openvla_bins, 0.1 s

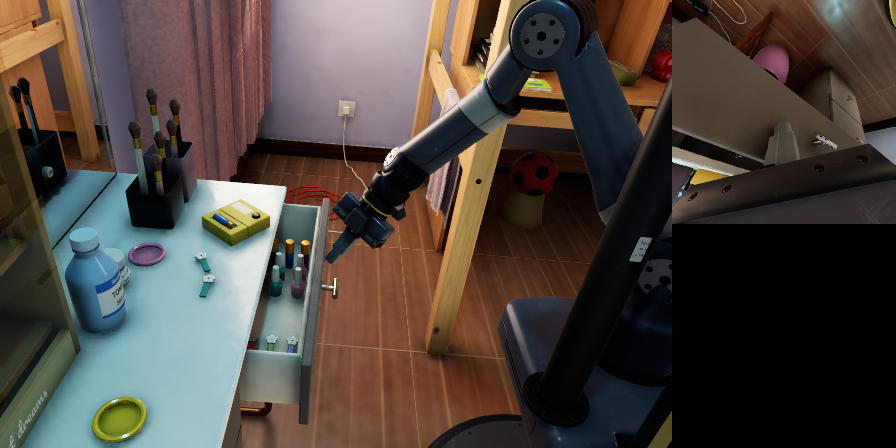R -5 64 1016, -60 75 28, 69 66 -28, 0. Camera 687, 7 -83 -55

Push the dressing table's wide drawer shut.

112 127 128 131 124 132 1
